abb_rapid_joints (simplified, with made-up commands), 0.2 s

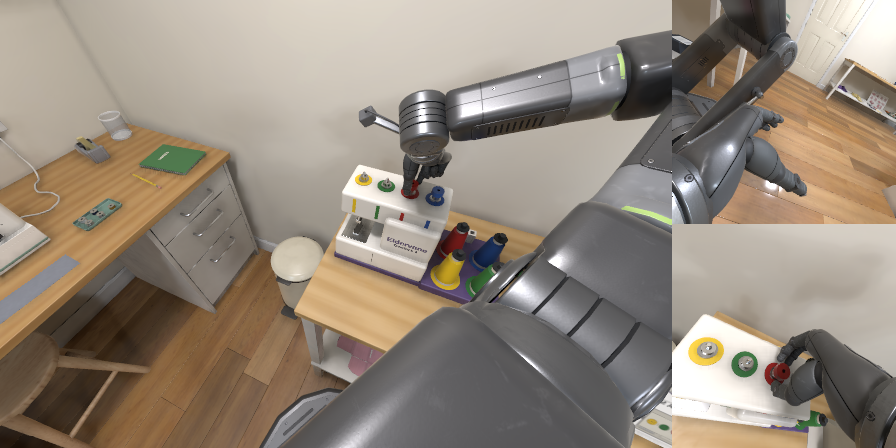R joints -1 112 -9 132 66 -83 119, 317 -465 1023, 0 1 -100, 32 -95 0, 32, tips 15 23 124, 24 70 125, 6 71 125, -10 40 62, -22 40 55. L joints -2 18 -26 32 41 -94 -106, -83 333 540, -77 44 -47, 51 86 -3, 96, tips 15 12 123, 21 -106 124, 4 -106 125, -13 -107 122, -28 -104 102. Torso joints 330. Base. Head -37 49. Camera 59 -50 1418, 51 -40 -76, -61 -80 1
T_ROB_R: MoveAbsJ [-0.8,112.4,-9.1,131.6,65.7,-82.7,118.7], v10, fine, tool0;
T_ROB_R: g_MoveTo 32.5;
T_ROB_R: Set_thumb [14.9,23.1,124.0];
T_ROB_R: Set_index [23.8,70.4,124.9];
T_ROB_R: Set_middle [6.3,70.9,125.0];
T_ROB_R: Set_ring [-9.7,40.1,61.7];
T_ROB_R: Set_little [-22.0,40.0,55.5];
T_ROB_L: MoveAbsJ [-2.4,17.8,-26.4,32.0,41.0,-94.1,-106.4], v10, fine, tool0;
T_ROB_L: g_MoveTo 96.0;
T_ROB_L: Set_thumb [15.0,12.0,123.1];
T_ROB_L: Set_index [21.1,-105.7,124.2];
T_ROB_L: Set_middle [4.0,-106.2,125.3];
T_ROB_L: Set_ring [-12.6,-106.9,121.5];
T_ROB_L: Set_little [-28.2,-104.4,102.2];
Set_torso [329.8];
Set_base [0.0,0.0,0.0];
Set_head [-37.2,48.7];

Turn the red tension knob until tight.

T_ROB_R: MoveAbsJ [16.2,118.8,-30.9,134.5,59.4,-59.7,98.1], v500, fine, tool0;
T_ROB_R: g_MoveTo 32.3;
T_ROB_R: Set_thumb [15.1,22.5,124.0];
T_ROB_R: Set_index [24.3,71.1,124.8];
T_ROB_R: Set_middle [6.3,70.6,125.0];
T_ROB_R: Set_ring [-9.7,39.5,64.5];
T_ROB_R: Set_little [-21.5,39.7,57.0];
T_ROB_L: MoveAbsJ [-2.4,17.8,-26.4,32.0,41.0,-94.1,-106.5], v10, fine, tool0;
